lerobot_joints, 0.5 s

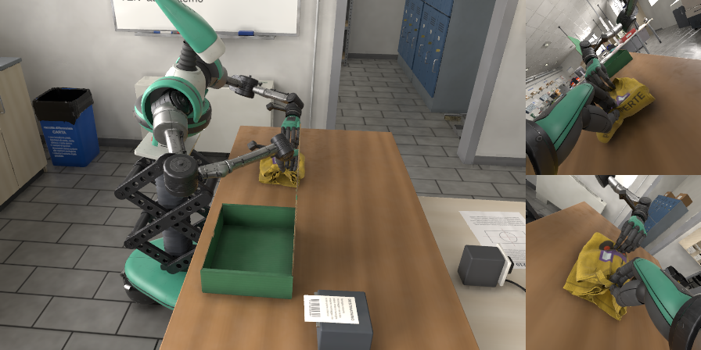R joints 47 67 -41 115 110 -62 -53, 437 -157 848, 1 21 -98, 12 97 21, 0, tips 14 52 119, 22 58 126, 4 58 127, -12 51 121, -27 52 110. L joints 60 49 -59 108 116 -54 -61, 438 14 853, -3 -44 -90, 8 89 -44, 0, tips 19 -49 120, 21 -62 127, 4 -55 125, -12 -52 122, -27 -54 110. Torso joints 180. Base. Camera 482 -1511 1597, -7 87 -49, 100 9 1
{"right_j1.pos": 47.3, "right_j2.pos": 67.2, "right_j3.pos": -40.8, "right_j4.pos": 115.0, "right_j5.pos": 109.8, "right_j6.pos": -61.7, "right_j7.pos": -52.8, "right_grip.pos": 0, "right_thumb_x.pos": 14.2, "right_thumb_y.pos": 52.2, "right_thumb_z.pos": 118.9, "right_index_x.pos": 22.4, "right_index_y.pos": 57.5, "right_index_z.pos": 125.7, "right_middle_x.pos": 4.3, "right_middle_y.pos": 58.3, "right_middle_z.pos": 126.7, "right_ring_x.pos": -12.5, "right_ring_y.pos": 50.6, "right_ring_z.pos": 121.4, "right_little_x.pos": -27.2, "right_little_y.pos": 52.1, "right_little_z.pos": 109.5, "left_j1.pos": 60.4, "left_j2.pos": 49.4, "left_j3.pos": -58.7, "left_j4.pos": 108.0, "left_j5.pos": 115.7, "left_j6.pos": -53.7, "left_j7.pos": -60.7, "left_grip.pos": 0, "left_thumb_x.pos": 19.0, "left_thumb_y.pos": -48.8, "left_thumb_z.pos": 119.7, "left_index_x.pos": 21.4, "left_index_y.pos": -62.5, "left_index_z.pos": 126.6, "left_middle_x.pos": 4.2, "left_middle_y.pos": -55.4, "left_middle_z.pos": 124.6, "left_ring_x.pos": -12.4, "left_ring_y.pos": -51.5, "left_ring_z.pos": 121.6, "left_little_x.pos": -27.5, "left_little_y.pos": -53.8, "left_little_z.pos": 109.6, "t1.pos": 179.9, "forward.pos": 0.0, "left.pos": 0.0, "turn_left.pos": 0.0}

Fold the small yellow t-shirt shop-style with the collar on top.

{"right_j1.pos": 45.8, "right_j2.pos": 66.2, "right_j3.pos": -42.5, "right_j4.pos": 113.9, "right_j5.pos": 106.7, "right_j6.pos": -60.6, "right_j7.pos": -54.0, "right_grip.pos": 0, "right_thumb_x.pos": 20.7, "right_thumb_y.pos": 78.1, "right_thumb_z.pos": 101.8, "right_index_x.pos": 19.8, "right_index_y.pos": 33.0, "right_index_z.pos": 114.4, "right_middle_x.pos": 5.0, "right_middle_y.pos": 43.4, "right_middle_z.pos": 118.8, "right_ring_x.pos": -12.0, "right_ring_y.pos": 49.8, "right_ring_z.pos": 121.9, "right_little_x.pos": -27.2, "right_little_y.pos": 52.0, "right_little_z.pos": 109.5, "left_j1.pos": 57.5, "left_j2.pos": 48.7, "left_j3.pos": -59.5, "left_j4.pos": 105.5, "left_j5.pos": 116.7, "left_j6.pos": -52.5, "left_j7.pos": -65.7, "left_grip.pos": 0, "left_thumb_x.pos": 21.1, "left_thumb_y.pos": -76.1, "left_thumb_z.pos": 102.5, "left_index_x.pos": 19.1, "left_index_y.pos": -34.2, "left_index_z.pos": 114.1, "left_middle_x.pos": 4.7, "left_middle_y.pos": -45.2, "left_middle_z.pos": 119.0, "left_ring_x.pos": -12.4, "left_ring_y.pos": -51.4, "left_ring_z.pos": 121.5, "left_little_x.pos": -27.5, "left_little_y.pos": -52.9, "left_little_z.pos": 109.7, "t1.pos": 179.5, "forward.pos": -0.2, "left.pos": 0.0, "turn_left.pos": 0.0}
